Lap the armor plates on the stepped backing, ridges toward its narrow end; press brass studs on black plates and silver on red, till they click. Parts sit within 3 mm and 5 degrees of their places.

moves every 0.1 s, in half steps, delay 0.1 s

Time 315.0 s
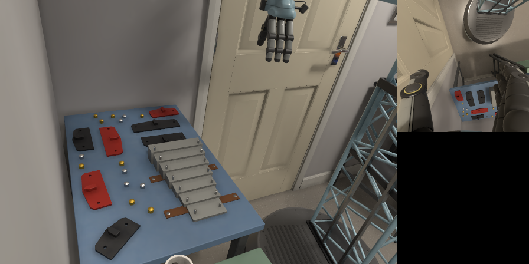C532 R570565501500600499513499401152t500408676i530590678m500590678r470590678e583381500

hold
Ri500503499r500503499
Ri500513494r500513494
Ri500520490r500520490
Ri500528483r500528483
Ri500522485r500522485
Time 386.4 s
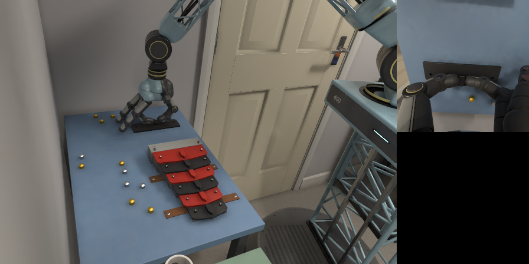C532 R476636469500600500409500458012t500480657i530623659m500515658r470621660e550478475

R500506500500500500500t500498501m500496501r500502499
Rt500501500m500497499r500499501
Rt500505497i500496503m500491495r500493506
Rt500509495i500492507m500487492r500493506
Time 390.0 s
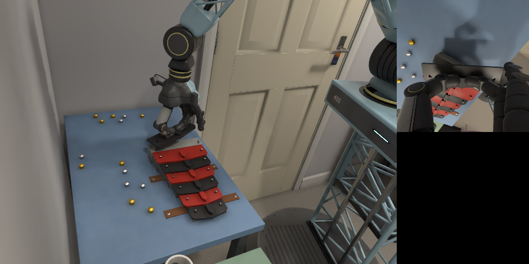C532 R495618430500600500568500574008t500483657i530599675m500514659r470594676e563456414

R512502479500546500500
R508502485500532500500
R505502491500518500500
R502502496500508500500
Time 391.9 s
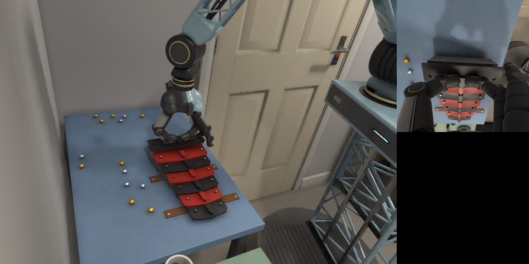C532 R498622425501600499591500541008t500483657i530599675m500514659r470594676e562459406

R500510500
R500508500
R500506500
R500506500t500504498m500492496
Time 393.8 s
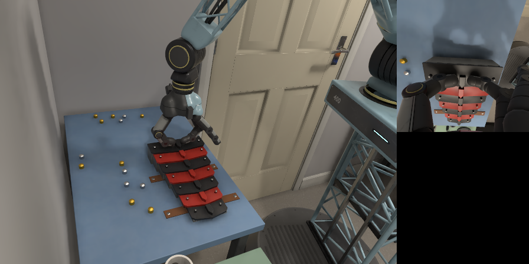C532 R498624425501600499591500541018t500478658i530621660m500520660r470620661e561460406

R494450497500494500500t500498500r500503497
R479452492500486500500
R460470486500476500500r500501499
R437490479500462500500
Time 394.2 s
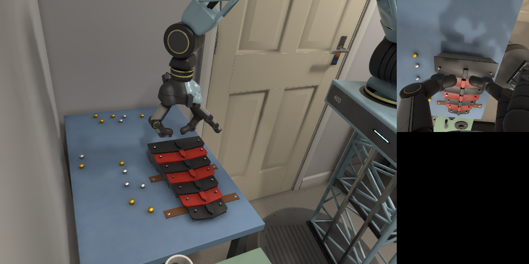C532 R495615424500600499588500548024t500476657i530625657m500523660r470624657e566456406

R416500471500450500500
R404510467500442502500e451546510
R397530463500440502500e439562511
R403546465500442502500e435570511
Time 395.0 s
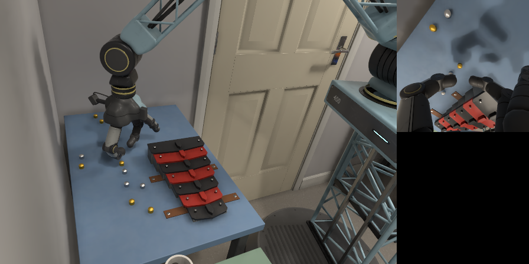C532 R460627412501600500535499594024t500475658i530624657m500523660r470625657e546477408

R492514497i500501499
R498506500
R502502500500500502500
hold
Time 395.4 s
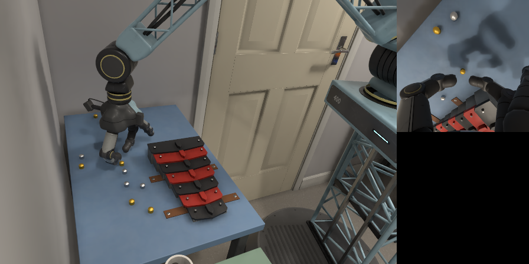C532 R459630412500600500531500595024t500475658i530625656m500523660r470625657e543481409

R500500500
hold
hold
hold
R500508500t500502500m500498500
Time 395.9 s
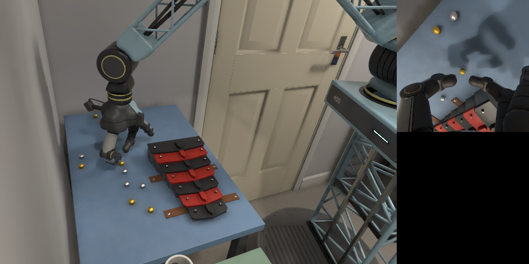C532 R459630412500600500531500595024t500475658i530625657m500523660r470625657e544481409

R498518502i500499501m500497499r500499501
R498524502t500501500i500499500m500499500r500500501
R498522502t500501500i500499501m500497499r500499501
R500520500i500501499m500500501r500500499
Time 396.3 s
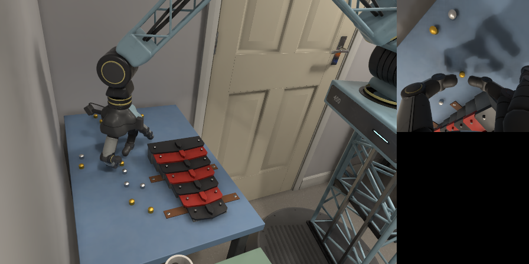C532 R459634412500600500531500595021t500477657i530624658m500521660r470625657e542483409

R500518500m500499500
R500512500t500504500m500496500r500503498
R500506500t500505500m500495500
Rm500495500
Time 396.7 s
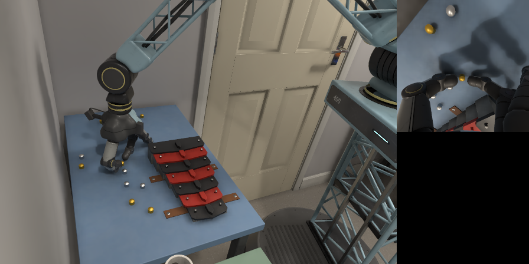C532 R459637412500600500531500595016t500478658i530625657m500518660r470622659e541486409

Rt500504500m500495500
Rt500503500m500495500
Rt500503500m500495500
Rt500500499i500499501m500498498
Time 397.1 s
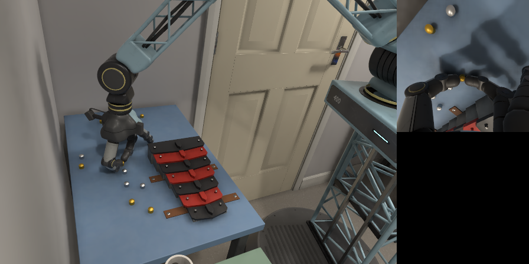C532 R459637412500600500531500595008t500482658i530625656m500513661r470625657e541486409

Rt500502498i500495504m500496497r500496504
R500498500i500493506r500493506
R500488500t500503499i500493506m500495499r500493506
R502472498t500503499i500494505
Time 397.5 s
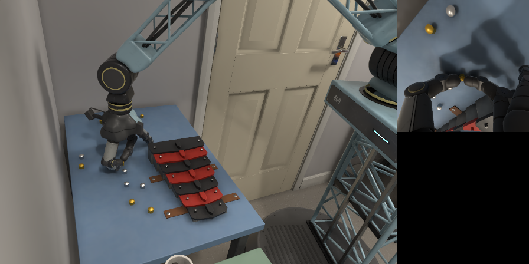C532 R459637412500600500531500595006t500482657i530620661m500512659r470620661e541486409

R506446497500496500500t500504498i500493505m500495498r500495504
R509426495500490500500t500505498i500493505m500494497r500494504
R520420486500480500500i500493505m500493496r500494504
R534430476500468500500t500506497i500493505m500492496r500494504
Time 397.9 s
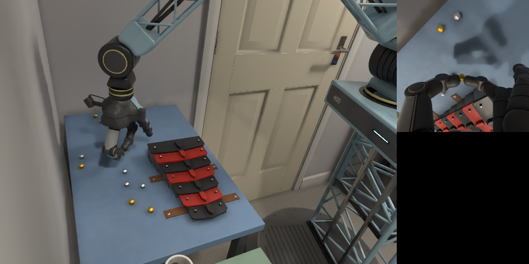C532 R460624411499600500526500597006t500483658i530612667m500512660r470613666e545478409

R546454465498452498500i500494504m500491495r500493504
R558476457498442498500t500507497i500495503m500490495r500492505
R565492452500436498500t500507496i500496502m500489494r500493504
R569498448500434498500t500508496i500496502r500492504
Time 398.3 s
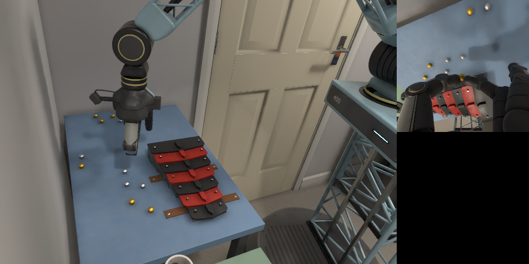C532 R471616403500600499489501599005t500483658i530605671m500512660r470605671e554467411

R570500446498434498500i500495503m500488494r500493503
R571500448498434498500i500494503r500494503e522472516
R571498448498434498500
R571500448498434498500t500508495m500488493r500497502
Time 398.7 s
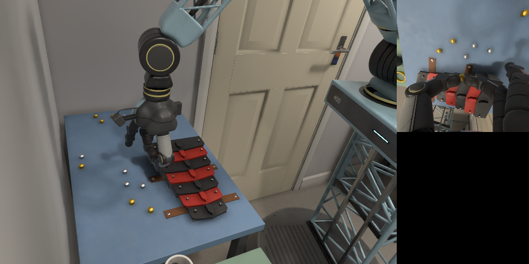C532 R486615391501600498442502582005t500483658i530599675m500512660r470598675e559460412

R571502448500436498500i500497501
R569502448500436496500
R569508448500434496500
R565520452500436496500
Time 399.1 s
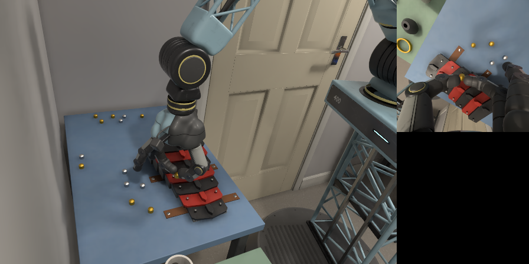C532 R501616379503600499410503544005t500483658i530595676m500512660r470595676e564456412

R556532457500444498500
R545540467500454498500
R530540476498468498500
R519532486498482498500
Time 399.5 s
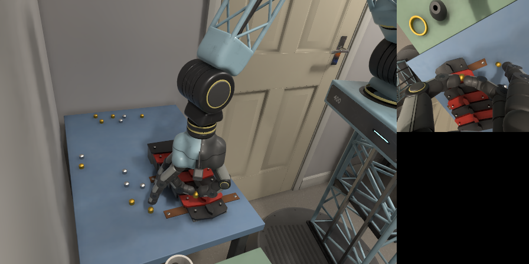C532 R512623371505600500400505506005t500483658i530595676m500512660r470595676e563458409

R509518493500492500500
R504508498
R500502500
hold
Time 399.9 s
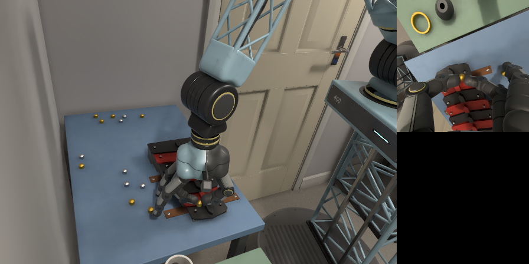C532 R514627369505600500400505500005t500483658i530595676m500512660r470595676e561460408

R500500502
hold
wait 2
R494504499
R490510499
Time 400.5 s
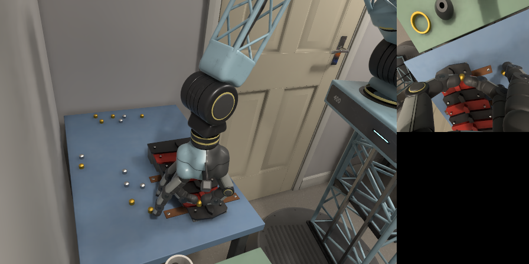C532 R514627369505600500400505500005t500483658i530595676m500512660r470595676e561460408

R492516499
R498518498
R500516500
R500512500
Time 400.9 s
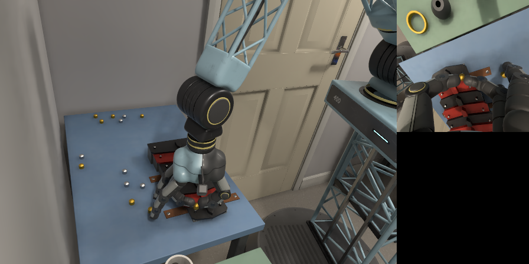C532 R512630369505600500400505500005t500483658i530595676m500512660r470595676e559463407

R498510500
R500508500
R500506500
hold
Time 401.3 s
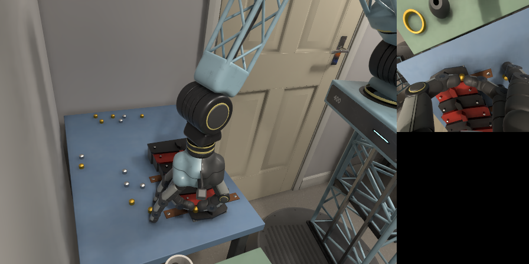C532 R512632369505600500400505500005t500483658i530595676m500512660r470595676e557464406

hold
Rt500510494i500501500m500486492r500501499
R500502502t500516490i500503499m500477485r500503498
R500508502t500519487i500501499m500472480r500502499
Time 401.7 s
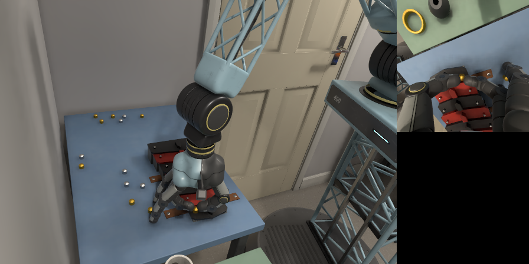C532 R512632369505600500400505500005t500483658i530596676m500512660r470595676e557464406

R500516500i500499500r500500501
R500522500t500520487r500498501
R500526500i500499501m500471480
Ri500499501
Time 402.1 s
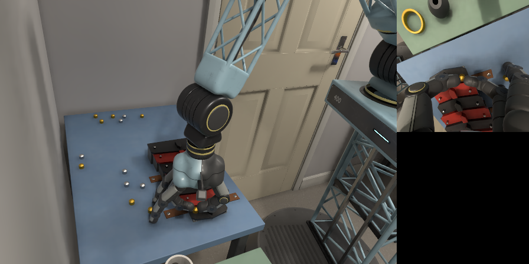C532 R512633369505600500400505500006t500483658i530596675m500512660r470596676e557465406

hold
R500514500
R500506500
R500500500
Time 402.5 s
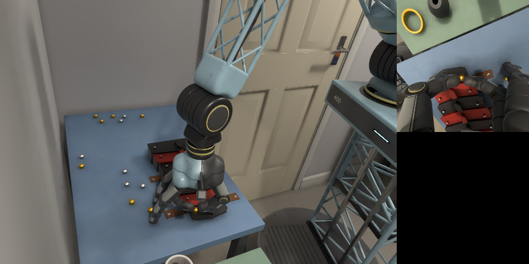C532 R512633369505600500400505500005t500483658i530595676m500511660r470595676e557465406

R500496500
R500496500
R500496500
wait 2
R500500500t500510494m500484490
Rt500500499m500499500
Rt500499500m500501500
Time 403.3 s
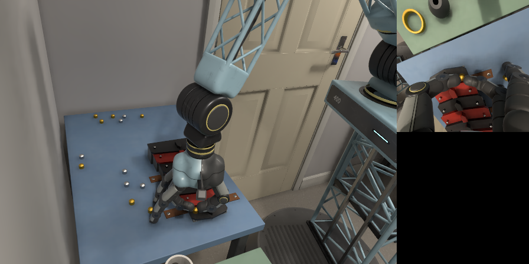C532 R512632369505600500400505500005t500483659i530595676m500511661r470595676e557464406

R500496500t500499500
R502486500t500499500m500502500
R500474502t500498500m500502500
R492464503500502500500t500495500i500502499m500505498r500502499
R489468507500506500500t500493499i500515492m500508499r500515492e508484521
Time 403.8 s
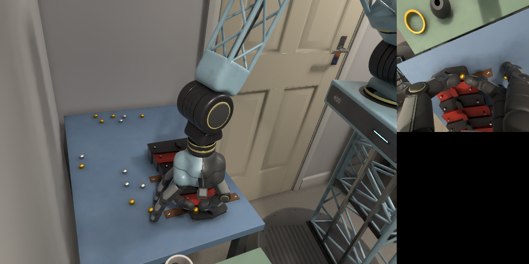C532 R512630369505600500400505500008t500482659i530595676m500513662r470595676e559463406

R474484517500516500500t500493499i500522487m500509499r500520489e498496520
R455496527500524502500t500496499i500522486r500520488
R434500538500534502500i500514490r500515489
R419500548500542502500i500509493m500501500r500510492
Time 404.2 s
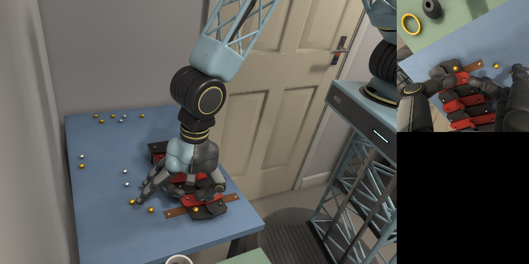C532 R506626373504600500401504511023t500475658i530615665m500522660r470614666e559461410

R410500557500546504500
R408502555501544506500i500503497r500505496
R421506545500540504500i500503497
R436512538500534504500i500504497
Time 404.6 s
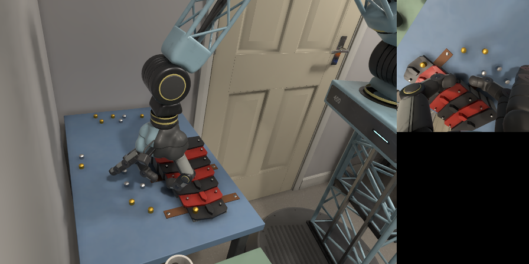C532 R488626384502600499410502543025t500475658i530622660m500523660r470623659e554466413

R457516525502522504500r500502498
R474514515502512502500i500503497
R489510507500506502500i500501499
R496506504r500503497
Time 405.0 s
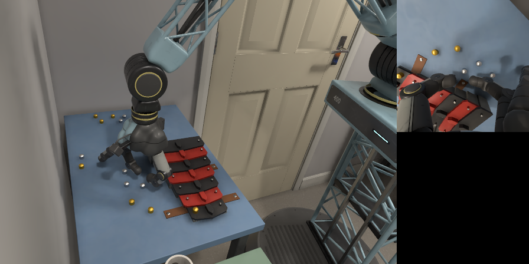C532 R477629390501600500419501558025t500475658i530625657m500523660r470623659e549472413

hold
hold
hold
hold
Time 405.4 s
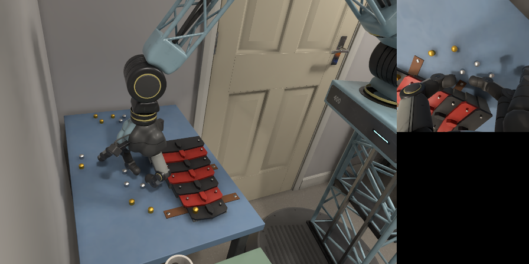C532 R477630390500600500419500559025t500475658i530625657m500523660r470623659e549472413

hold
R500508498t500501500m500499500r500502498
R500518498t500503499i500498502m500496498r500501499
R498524498t500502500i500500501m500498500r500502498
R498522500t500502499i500499501m500497499
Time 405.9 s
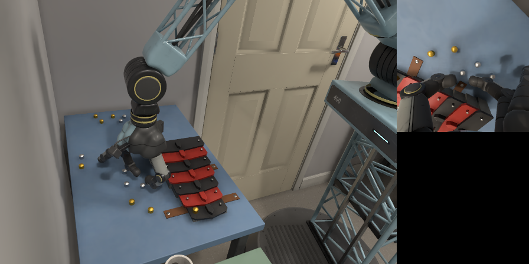C532 R477631390500600500419500559023t500475658i530625657m500522660r470622660e548473412

R500520500t500504498i500497503m500494497r500499500
R502518500t500501500i500501499m500499500r500503497
R500512500t500503501m500497501
R500506502t500503501m500498502
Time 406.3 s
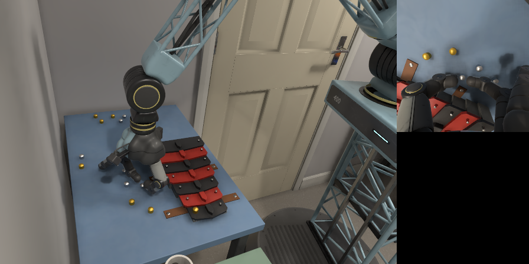C532 R477636390500600500419500559015t500478657i530622659m500517658r470618663e546476412

Rt500504501m500496501
Rt500504500m500496500
Rt500504500m500495500
Rt500504500m500495500
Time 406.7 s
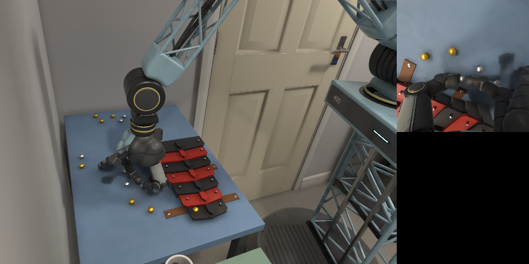C532 R477637390500600500419500559009t500482658i530625657m500514660r470620661e546477412

Rt500500499m500498499
R500500500502500498500t500502498i500497503m500496497r500502498
Ri500495504r500500499
R500500500500500500500t500503499i500495505m500495498r500499501
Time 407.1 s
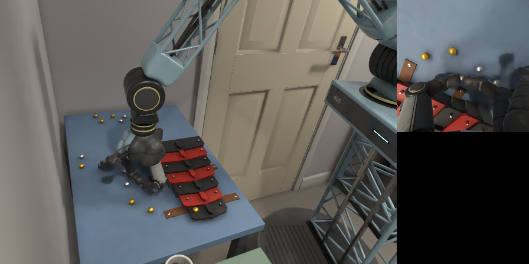C532 R477637390500600500419500559006t500483658i530625657m500512660r470620661e546477411

R502500500t500504499i500495504
Rt500504498i500493505m500494497r500499500
Rt500505498i500493505m500493497r500498501
Ri500492506m500492496r500497502
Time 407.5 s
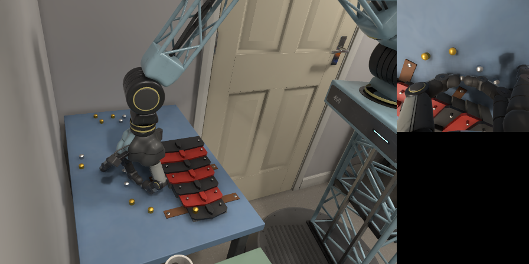C532 R477637390500600500419500559006t500483658i530618663m500512660r470617663e546477411

R500494500t500506497i500492505m500491495r500492505
R502482500i500492505m500490495
R506464497500498500500t500507496i500493504m500489494r500492505
R510444497500496500500i500492504r500492505
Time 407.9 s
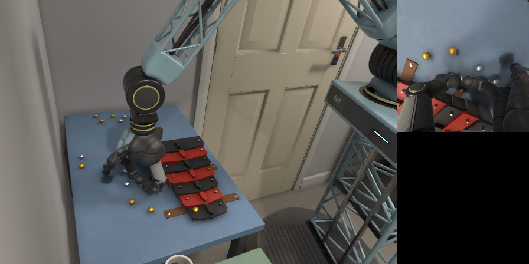C532 R477635390500600500419500559006t500483658i530608670m500512660r470610668e547475411

R523446491500492500500t500508496i500492504m500488494r500492505
R544462481500486500500i500493504r500492504
R569484472500476500500
R588494464500468500500i500496502r500495502
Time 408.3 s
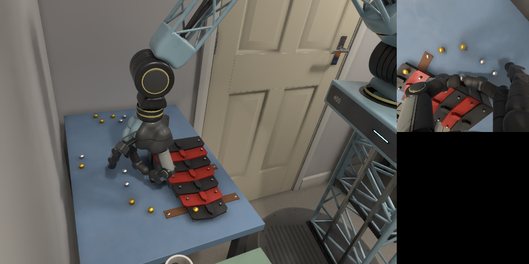C532 R482625388500600500416500554005t500483658i530599674m500512660r470601674e553467412

R596500463500468498500e532468494
R587502466500472498500r500497501e527474493
R566504474500478498500e521482492
R542502481500484500500e513488494
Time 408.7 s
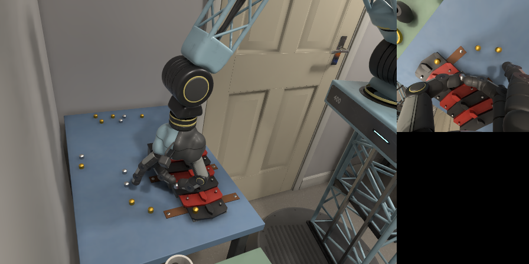C532 R501625380500600500406500534005t500483659i530595676m500512660r470596675e560460410

R523502491
R508502499500498498500
hold
R500500500
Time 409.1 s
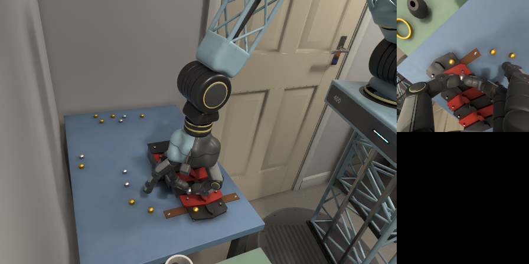C532 R507625377500600500404500527005t500483659i530595676m500512660r470595676e562458409

hold
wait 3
R498506500
R498512500
R498516500
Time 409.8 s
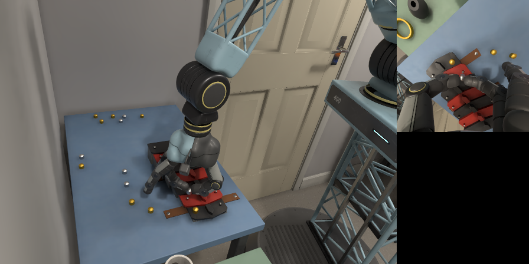C532 R507625377500600500404500527005t500483659i530595676m500512660r470595676e562459409

R500516500
R500516500
R500512500
R500510500
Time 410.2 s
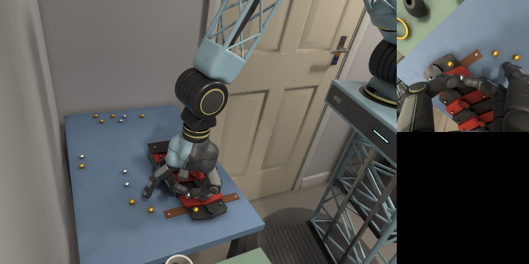C532 R507629377500600500404500527005t500483659i530595676m500512660r470595676e560461408

R500508500
R500506500
hold
hold
